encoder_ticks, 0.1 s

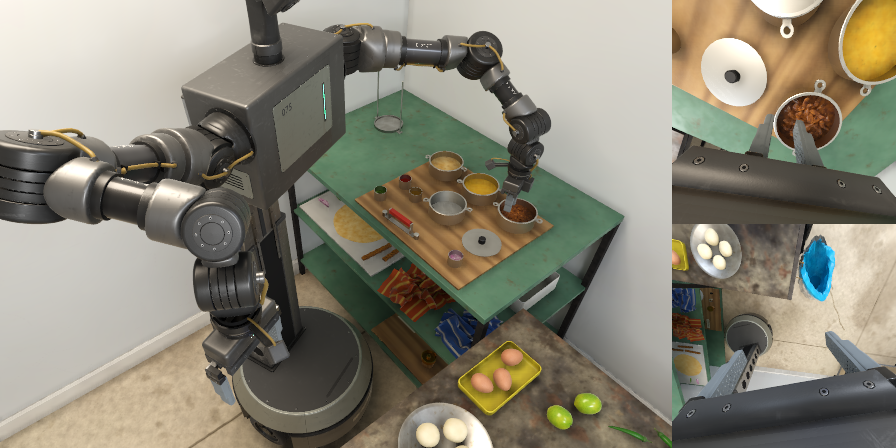R joints -10 123 9 117 -71 27 128, 374 -517 463, 0 0 -100, 0 -100 0, 110. L joints 82 44 -120 70 -54 6 116, 546 452 114, 0 0 -100, 7 100 0, 28. Torso joints 925. Base. Camera 722 -780 1163, -40 60 -70, 85 52 -4
1929,3453,2155,3382,1240,2360,3503,110,2979,2546,678,2848,1435,2115,3368,28,925,0,0,2048

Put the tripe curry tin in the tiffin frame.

1929,3453,2155,3382,1240,2361,3503,110,2963,2507,682,2793,1439,2131,3362,28,925,0,0,2048
